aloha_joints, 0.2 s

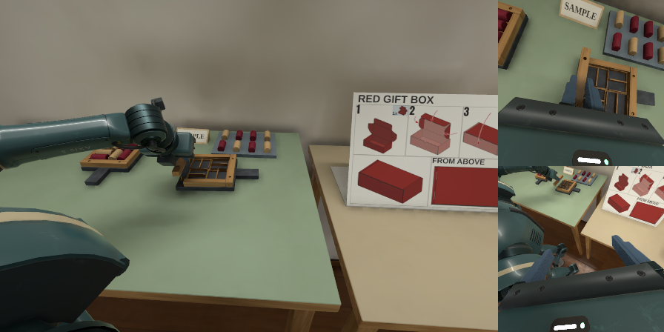R joints 36 89 30 116 -36 95 -15, 249 -283 1215, 35 70 -62, 92 -37 10, 110. L joints 69 95 -71 122 -129 68 68, 438 499 920, 57 37 -73, 54 -84 -1, 17. Torso joints 301. Base. Head 34 34. Camera 103 50 1248, 68 47 -56, 57 -82 0
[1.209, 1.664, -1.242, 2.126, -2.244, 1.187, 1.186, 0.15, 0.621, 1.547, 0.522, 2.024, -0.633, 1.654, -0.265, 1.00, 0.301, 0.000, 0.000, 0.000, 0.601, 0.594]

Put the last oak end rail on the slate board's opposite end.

[1.203, 1.655, -1.248, 2.133, -2.261, 1.193, 1.210, 0.09, 0.622, 1.546, 0.522, 2.024, -0.633, 1.654, -0.264, 1.00, 0.301, 0.000, 0.000, 0.000, 0.601, 0.594]
